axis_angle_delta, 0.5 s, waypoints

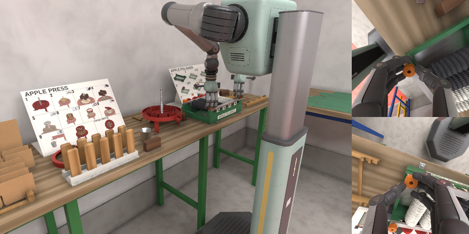R 340 -405 111, -1 0 -100, -40 92 0, 22, tips 0 -18 144, 23 13 145, 0 21 147, -23 6 142. L 339 -90 108, 0 1 -100, 81 -59 0, 21, tips 0 17 144, 23 -8 143, 0 -21 147, -23 -16 145. Base. Camera -424 929 499, 67 -66 -34, -70 -71 -1

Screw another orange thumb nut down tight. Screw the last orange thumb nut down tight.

right position: -0.2 0.1 0.1; rotation: 0.00 0.00 -1.00 22.7; gripper: 0.7; thumb: 0.0 2.0 -0.9; index: 0.0 -0.7 -0.3; middle: 0.0 -1.7 -0.6; ring: 0.0 -0.1 0.0
left position: -0.3 -0.3 0.1; rotation: -0.01 0.02 -1.00 26.7; gripper: 0.6; thumb: 0.0 -2.1 -1.0; index: 0.0 0.1 -0.1; middle: 0.0 1.5 -0.5; ring: 0.0 0.7 -0.3
base: 0.0 0.0 0.0
